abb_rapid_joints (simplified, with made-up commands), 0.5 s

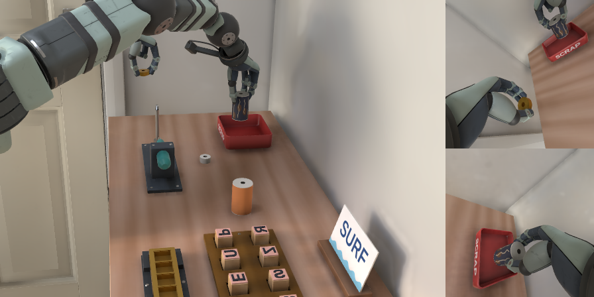R joints 111 -7 45 51 34 -18 -36, 672 26 932, 0 -1 -100, 93 37 -1, 30, tips 13 18 104, 20 60 106, 5 61 105, -8 36 47. L joints 147 27 23 117 33 6 -10, 525 227 958, 0 0 -100, -100 -8 0, 23, tips 13 -21 105, 20 -55 105, 5 -57 105, -9 -36 47. Torso joints 687. Base. Camera -70 -1038 1415, 50 75 -43, 84 -54 3
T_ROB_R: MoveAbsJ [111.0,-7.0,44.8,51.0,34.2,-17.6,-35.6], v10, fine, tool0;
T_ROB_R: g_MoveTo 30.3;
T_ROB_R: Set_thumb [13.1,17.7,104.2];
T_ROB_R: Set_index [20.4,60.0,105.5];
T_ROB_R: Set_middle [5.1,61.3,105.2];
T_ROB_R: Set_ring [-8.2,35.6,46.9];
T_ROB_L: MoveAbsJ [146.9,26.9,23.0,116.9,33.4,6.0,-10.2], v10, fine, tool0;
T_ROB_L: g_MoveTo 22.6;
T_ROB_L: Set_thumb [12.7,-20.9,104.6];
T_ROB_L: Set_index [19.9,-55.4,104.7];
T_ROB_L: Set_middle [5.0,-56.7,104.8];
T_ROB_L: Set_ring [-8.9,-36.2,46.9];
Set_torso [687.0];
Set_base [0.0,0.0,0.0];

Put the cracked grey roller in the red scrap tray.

T_ROB_R: MoveAbsJ [109.2,-7.4,44.0,49.5,33.2,-17.0,-35.8], v30, fine, tool0;
T_ROB_R: g_MoveTo 15.3;
T_ROB_R: Set_thumb [14.2,36.9,99.1];
T_ROB_R: Set_index [19.1,50.0,103.4];
T_ROB_R: Set_middle [4.9,51.0,102.1];
T_ROB_R: Set_ring [-8.2,35.2,47.3];
T_ROB_L: g_MoveTo 7.3;
T_ROB_L: Set_thumb [13.6,-35.4,101.1];
T_ROB_L: Set_index [19.2,-50.3,103.2];
T_ROB_L: Set_middle [5.2,-48.2,101.5];
Set_base [-0.1,-0.1,0.0];
